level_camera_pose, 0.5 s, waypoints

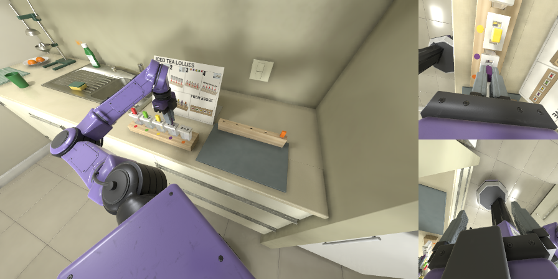R 361 246 -54, 0 100 0, 15 0 -99, 94. L -180 434 483, 0 100 0, 38 0 93, 12. Head 46 50. Camera 565, 0 77 64, 100 0 0
R590561236500600500515500401094 L455608371500600500538500593012 E500500

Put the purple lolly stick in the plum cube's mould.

L455610371500600500538500593008
